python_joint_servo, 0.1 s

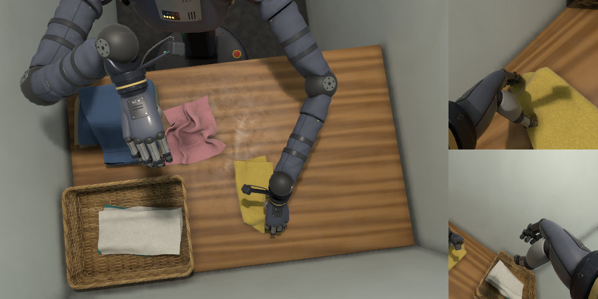R joints 99 16 -50 105 46 -99 53, 537 6 482, 48 14 -87, 83 25 50, 40, tips 15 19 124, 21 74 126, 4 74 126, -12 75 122, -27 76 109. L joints 66 38 -69 66 52 -55 32, 711 291 18, -1 0 -100, -100 -2 1, 96, tips 16 8 123, 21 -105 124, 4 -106 125, -13 -107 122, -28 -104 102. Torso joints 641. Base. Camera 604 134 1169, -10 0 -100, -2 100 0
right.servo_j([1.731, 0.286, -0.873, 1.829, 0.810, -1.721, 0.922])
right.gripper.move(0.040)
right.move_thumb(0.015, 0.019, 0.124)
right.move_index(0.021, 0.074, 0.126)
right.move_middle(0.004, 0.074, 0.126)
right.move_ring(-0.012, 0.075, 0.122)
right.move_little(-0.027, 0.076, 0.109)
left.servo_j([1.150, 0.668, -1.207, 1.148, 0.914, -0.961, 0.556])
left.gripper.move(0.096)
left.move_thumb(0.016, 0.008, 0.123)
left.move_index(0.021, -0.105, 0.124)
left.move_middle(0.004, -0.106, 0.125)
left.move_ring(-0.013, -0.107, 0.122)
left.move_little(-0.028, -0.104, 0.102)
torso.move(0.641)
base.move(0.000, 0.000, 0.000)

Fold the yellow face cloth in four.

right.servo_j([1.731, 0.286, -0.873, 1.830, 0.810, -1.722, 0.923])
right.move_thumb(0.015, 0.019, 0.125)
right.move_middle(0.004, 0.075, 0.126)
left.servo_j([1.163, 0.674, -1.200, 1.163, 0.922, -0.984, 0.552])
left.gripper.move(0.095)
left.move_thumb(0.015, 0.006, 0.124)
left.move_index(0.021, -0.105, 0.125)
left.move_middle(0.004, -0.104, 0.125)
left.move_ring(-0.013, -0.106, 0.122)
left.move_little(-0.028, -0.103, 0.102)
